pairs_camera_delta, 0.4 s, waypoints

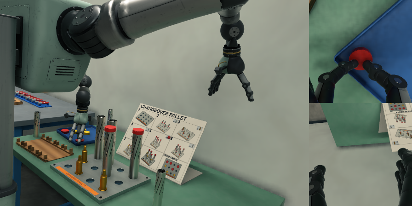R 286 -37 949, 11 89 43, -75 -21 63, 126, tips 0 -75 145, 23 74 147, 0 74 147, -23 74 147. L -417 191 1422, -13 97 19, 2 -19 98, 7, tips 0 13 144, 23 -102 129, 0 -11 146, -23 -100 131. Base. Camera 524, 12 -98 -18

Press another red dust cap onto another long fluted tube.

R: position x=+0 y=+0 z=+1 index index_x=+0 index_y=+0 index_z=+0 middle middle_x=+0 middle_y=+0 middle_z=+0 | L: position x=-3 y=+1 z=+11 rotation rx=-0.2 ry=+0.0 rz=+0.1 grip=+1 thumb thumb_x=+0 thumb_y=+0 thumb_z=+1 index index_x=+0 index_y=+0 index_z=-1 middle middle_x=+0 middle_y=-1 middle_z=+1 ring ring_x=+0 ring_y=-3 ring_z=-3 | base forward=+0 left=+0 turn_left=+0.0
